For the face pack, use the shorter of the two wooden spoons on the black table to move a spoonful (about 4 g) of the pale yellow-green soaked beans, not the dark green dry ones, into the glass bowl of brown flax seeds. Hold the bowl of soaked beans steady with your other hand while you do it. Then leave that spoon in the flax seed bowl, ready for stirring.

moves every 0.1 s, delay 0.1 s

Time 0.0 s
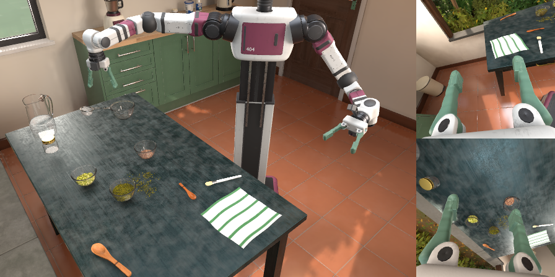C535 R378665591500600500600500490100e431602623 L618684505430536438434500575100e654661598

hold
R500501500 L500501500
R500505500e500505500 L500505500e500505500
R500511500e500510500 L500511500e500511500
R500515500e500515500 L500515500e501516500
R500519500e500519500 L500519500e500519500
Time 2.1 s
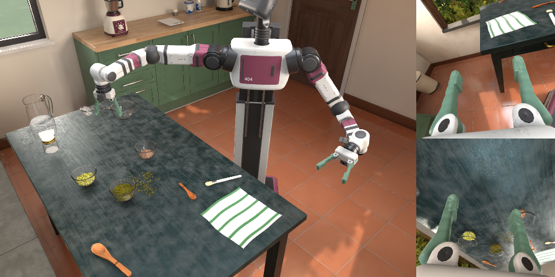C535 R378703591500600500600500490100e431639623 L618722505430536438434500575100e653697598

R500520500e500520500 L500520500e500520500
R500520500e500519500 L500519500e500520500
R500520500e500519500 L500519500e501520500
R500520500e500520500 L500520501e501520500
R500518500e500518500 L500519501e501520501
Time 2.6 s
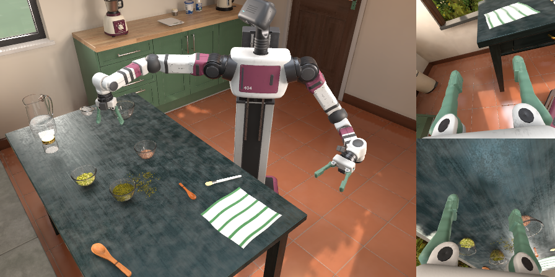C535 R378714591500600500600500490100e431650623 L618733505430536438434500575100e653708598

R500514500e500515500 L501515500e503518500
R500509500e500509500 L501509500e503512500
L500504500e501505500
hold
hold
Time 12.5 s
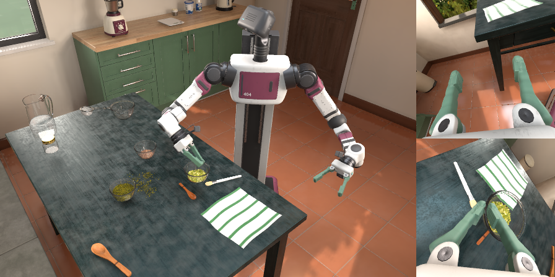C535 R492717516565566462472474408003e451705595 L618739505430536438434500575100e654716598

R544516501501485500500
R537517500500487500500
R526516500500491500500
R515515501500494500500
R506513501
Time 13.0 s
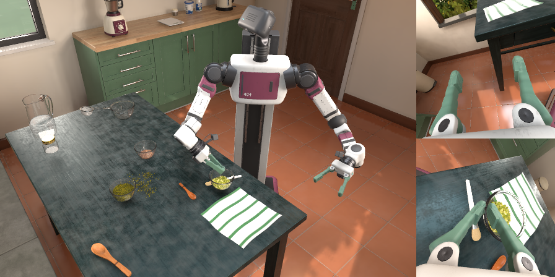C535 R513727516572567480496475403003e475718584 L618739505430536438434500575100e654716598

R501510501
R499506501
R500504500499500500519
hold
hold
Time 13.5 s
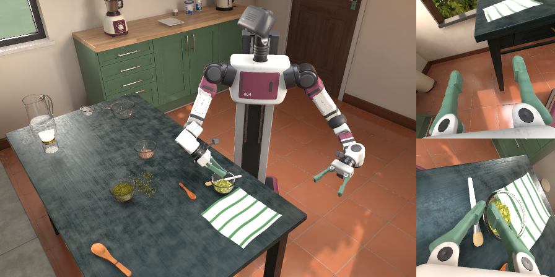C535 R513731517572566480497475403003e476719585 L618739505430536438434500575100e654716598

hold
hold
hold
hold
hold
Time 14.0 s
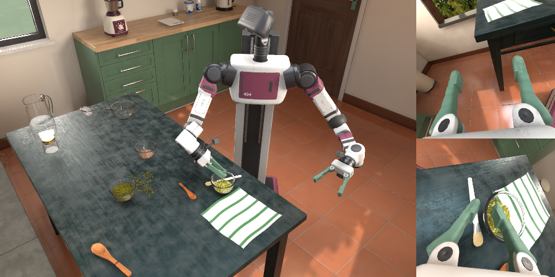C535 R513731517572566480497475403025e476719585 L618739505430536438434500575100e654716598

hold
hold
R499494500
R497487501500501500500
R494480501501502500500
R490477499501504499500
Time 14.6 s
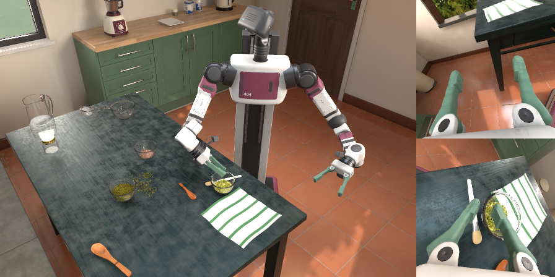C535 R512727517572566479496475403025e475718585 L618739505430536438434500575100e654716598

R483482496502510498500
R474489493504516497500
R466497490505522495500
R459504488506527494497
R457508487506529494500
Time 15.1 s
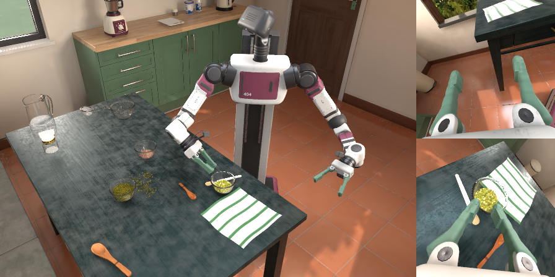C535 R496721512566565461462484409025e460711590 L618739505430536438434500575100e654716598

R456509486506529494500
R459510487505528494500
R463512488505525495500
R472515490504520497500
R481517493503514498500
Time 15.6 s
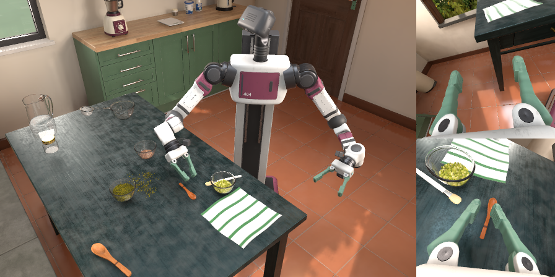C535 R476727505549564441423499436022e455710597 L618739505430536438434500575100e654716598

R491517495501507499500
R498514497500503500500
R501508499
hold
hold
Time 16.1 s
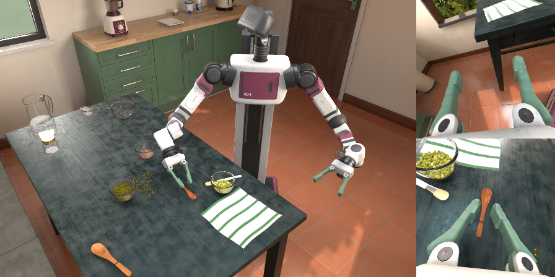C535 R474733503545564438419500441022e458713597 L618739505430536438434500575100e654716598

hold
R500501500
R500503500
R500504500
R499505500
R499505500
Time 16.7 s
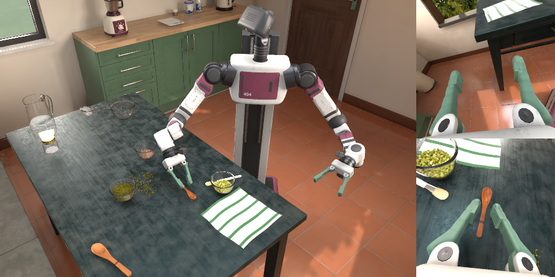C535 R474734503545564438419500441022e459714597 L618739505430536438434500575100e654716598

R500505500
R500506500
R500506500
R500504500
R500503500
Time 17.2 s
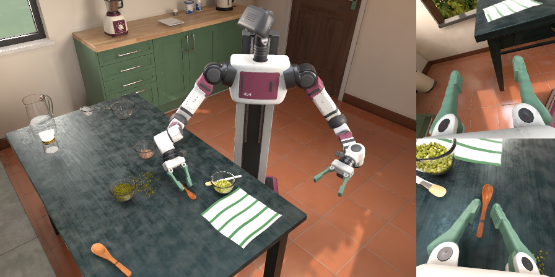C535 R474737503545564438419500441022e460714597 L618739505430536438434500575100e654716598

R500502500
R500502500
R500502500
R500503501
R500503501
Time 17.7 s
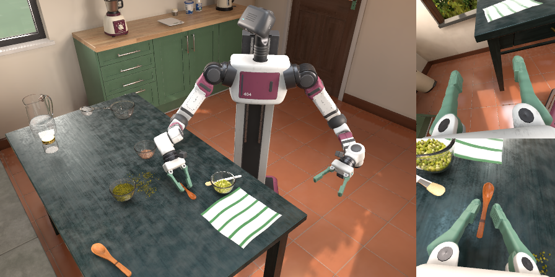C535 R474739503545564438419500441022e460715597 L618739505430536438434500575100e654716598

R500502500
R500503500
R500504500
R500500499500500500500
R500500500
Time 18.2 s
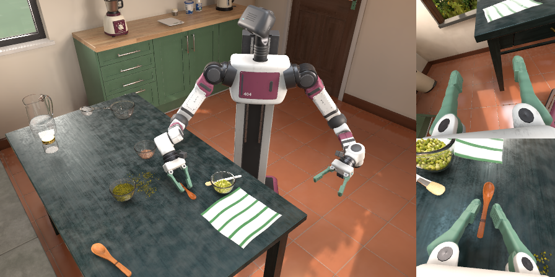C535 R474739503545564438419500441022e461715597 L618739505430536438434500575100e654716598

hold
hold
hold
hold
R500502500501501500492
R500502500501501500487
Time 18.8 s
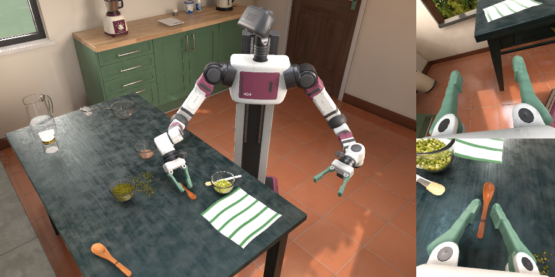C535 R474739503545564438419500442022e461715598 L618739505430536438434500575100e654716598

R500503500500500500500
hold
hold
R498502499501500500496
hold
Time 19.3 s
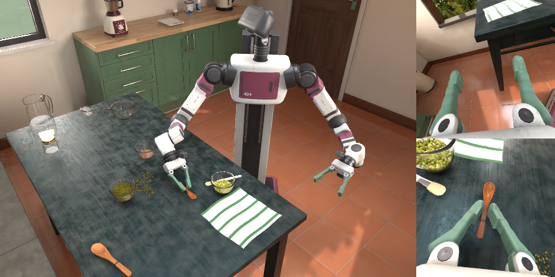C535 R474739503545564438419500442009e461715598 L618739505430536438434500575100e654716598

R499502499500500500500
hold
hold
hold
R499500500 L500499500
R499496500e500494500 L500494500e500494500
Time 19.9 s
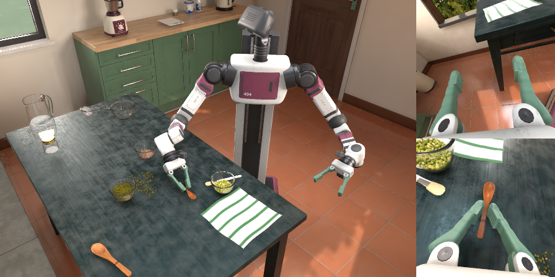C535 R474739503545564438419500442008e461715598 L618738505430536438434500575100e654716598

R500489500e501488500 L500488500e499487500
R500482500e501482499 L500482500e499482500
R500476500e499479500 L500477500e501479500
R500473500e498478499 L500474500e502477500
R500475500e499478500 L500476500e502478500
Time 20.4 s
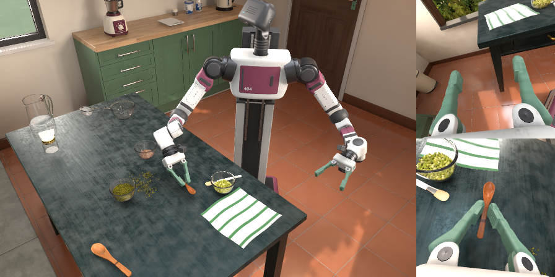C535 R474730503545564438419500442008e461708598 L618729505430536438434500575100e654708598

R500479500e500479500 L500479500e500479500
R500480500e501480500 L500480500e500480500
R501480500e500480500 L500480500e500480500
R500479500e500480500 L500479500e500480500
R500481500e501480500 L500481500e499480500
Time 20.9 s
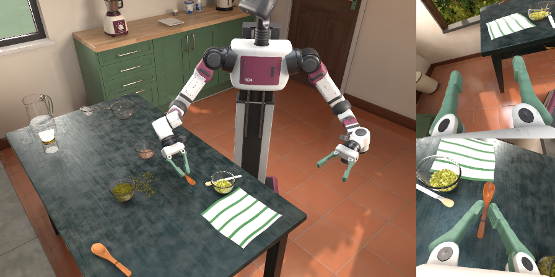C535 R474717503545564438419500442008e460694597 L618716505430536438434500575100e655694598

R500480500e501480500 L500480500e500480500
R500480500e500480500 L500480500e500480500
R500479500e500480500 L500480500e500480500
R500480500e500480500 L500480500e500480500
R500481500e501480500 L500481500e500480500
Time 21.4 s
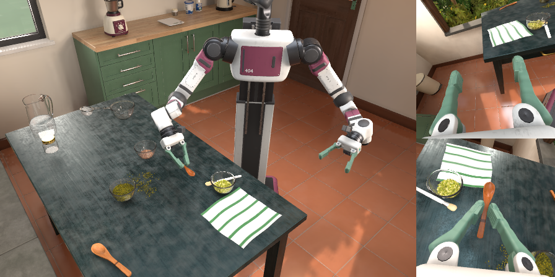C535 R474706503545564438419500442008e460683597 L618705505430536438434500575100e655683598

R500482500e501480500 L500481500e499480500
R500484500e502481500 L500484501e498481500
R500489500e502486501 L500490501e497486500
L500496500
hold
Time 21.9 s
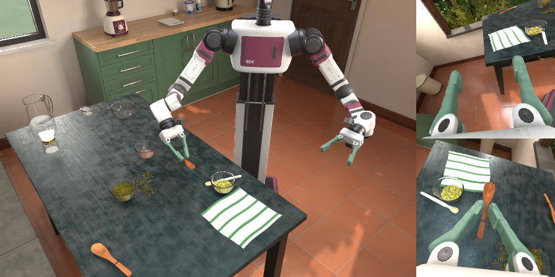C535 R474699503545564438419500442008e461675597 L618698505430536438434500575100e654676598

hold
hold
hold
R506502503503498503500 L491501502499502499500
R514506505506495506500 L481503503499505498491
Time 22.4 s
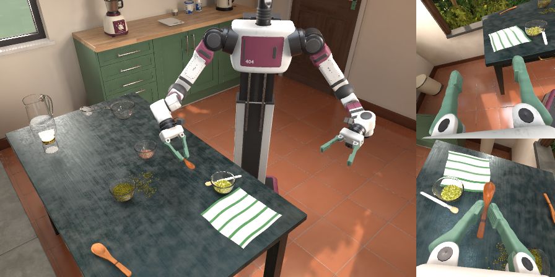C535 R474699503545565438419500441008e461675597 L618698505430536438434501575100e654675598

R522511506509492509500 L471505504498508496500
R528515507512489512500 L462507505498511495484
R533517509514488514500 L456509506498513494500
R535517510516487515500 L453509507497514494477
R534516510516487515500 L451509507497514494500
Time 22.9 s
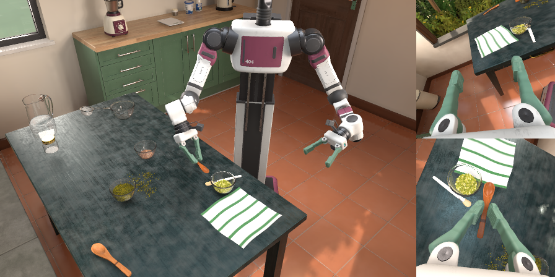C535 R488707508538584460431497428008e475680589 L598702507423540450449509586093e646680594

R531514510514489513500 L450509507497515494481
R524511508511491510500 L451509508497515493500
R517507506508493508500 L451509508497514493491
R508503503 L450509508497514493500
R502501501502499501500 L450510508497515493490
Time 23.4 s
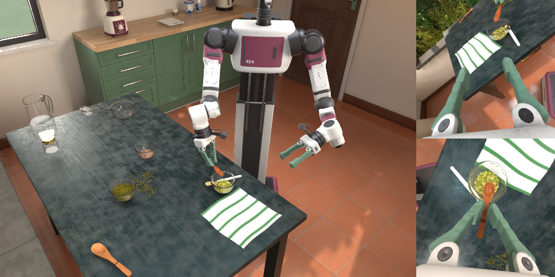C535 R501713512524596484445500416008e499680578 L568708510418548470477520595062e625686585

L451510507498515494500
L451509507498514494490
L452509507497514493500
L453509508497514493489
L452509508497514493500
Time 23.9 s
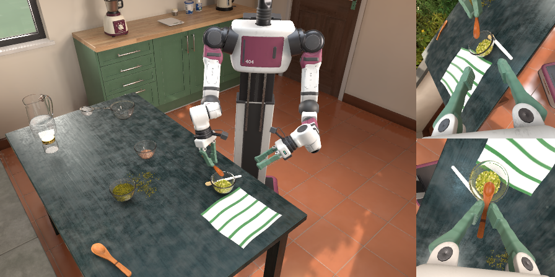C535 R501713512524596485445501416008e499680578 L541714513419557490506526596044e605685575

L452509507497514494490
L455509506497513494500
L460508506497512494496
L470506505498509496500
L480504503498506497500
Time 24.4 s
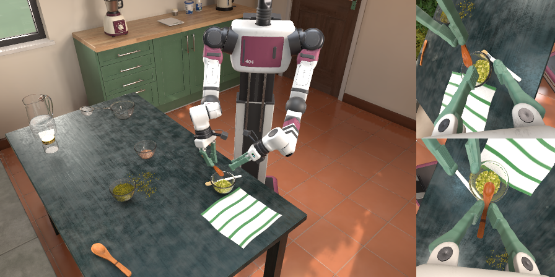C535 R501713512524596485445501416008e499680578 L519718516424565505530529591032e591678567

L490502501
hold
L501500500500500500500
L501500500
hold
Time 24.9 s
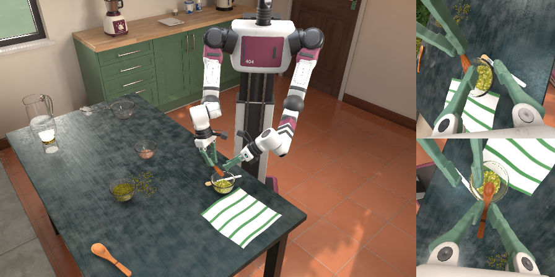C535 R501713512524596485445501416008e499680578 L515719517426567507534529589032e587674563

L500500500500500500497
L500504499
L501510498500500500494
L501515498
L499517498500499500494
L498518499
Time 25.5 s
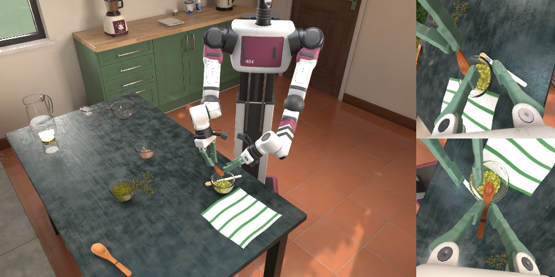C535 R501713512524596485445501416008e499680578 L516723516426567507534529589026e587672561

L498516499
L498512500500500500500
L499508500
L500504500
L500501500
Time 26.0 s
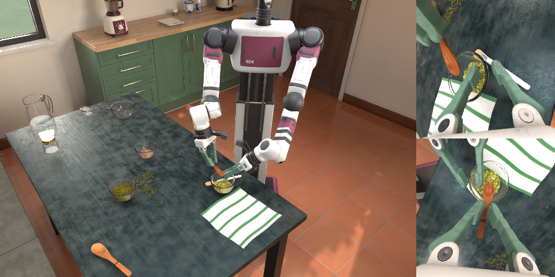C535 R501713512524596485445501416008e499680578 L515731516426566507534528590025e585667556

hold
L500500500500500500475
hold
hold
hold
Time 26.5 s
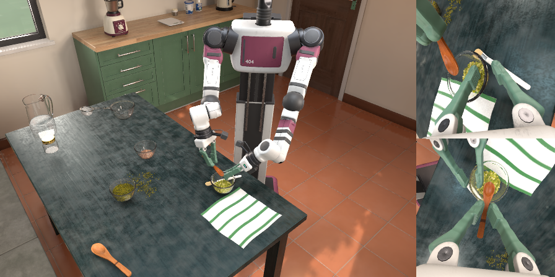C535 R501713512524596485445501416008e499680578 L515731516426566507534529590023e585666556

L500500500
hold
hold
hold
hold
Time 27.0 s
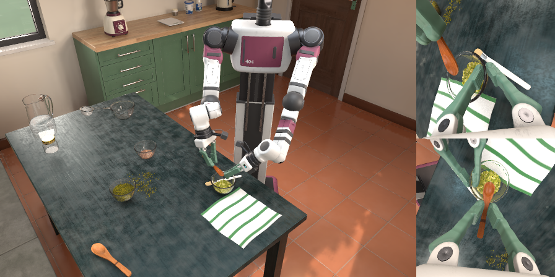C535 R501713512524596485445501416008e499680578 L515731515426567507534529590003e585666556

hold
hold
hold
hold
hold
R500502500501500503500
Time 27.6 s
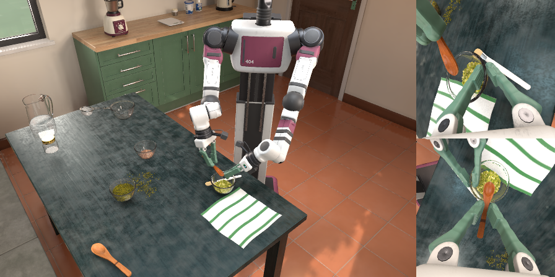C535 R501713512524596485445501416008e499680578 L515731516426567507534528590003e585666556

R500505500503500505500
R501508500506500508500
R501510500507500511500
R501510500508500512500
R502509501507500511500
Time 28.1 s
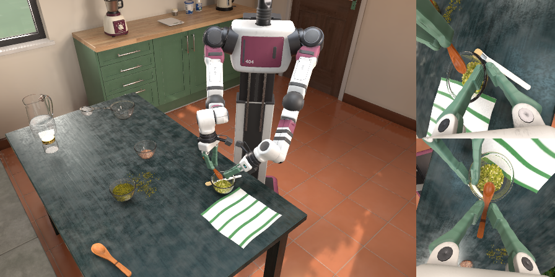C535 R501717512510599494445500416008e504678575 L515731516426567507534528590003e585666556

R502509500505500508500
R503509499503500506500
R504509498502500503500
R504509497
R505509496
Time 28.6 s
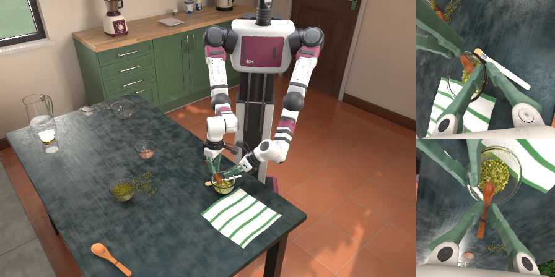C535 R503723511499600502445501416008e510675571 L515731515426567507534528590003e585666556

R505509497
R504508498499500499500
R504507497498500498500
R503505498498500497500
R503503499497500497500
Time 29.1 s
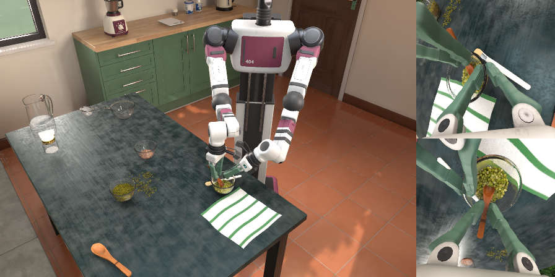C535 R505727510502600500445501416008e511675570 L515731515426567507534528590003e585666556

R503502498496500496500
R503502498497500495500
R502501499497500495500
R502501499497500496500
R502501498497500496500
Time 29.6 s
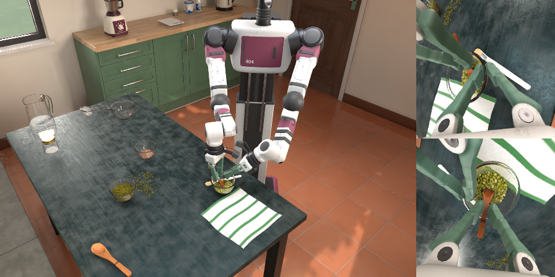C535 R506728509509599494445500416008e509676572 L515731515426567507534528590003e585666556

R503500498496500495500
R502499499496500495500
R502499500496500495500
R502499499496500494500
R501499499496500493500
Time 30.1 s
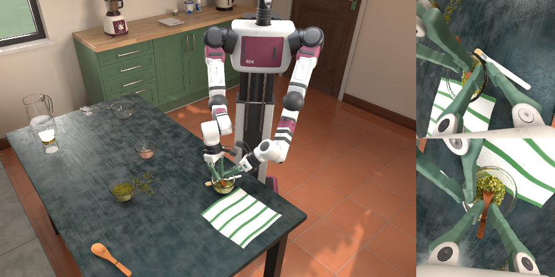C535 R508728508520597487445500416008e507679576 L515731516426567507534528590003e585666556

R501499499495500493500
R501498500494500492500
R501498501494500492500
R500497500494500492500
R500497500495500492500
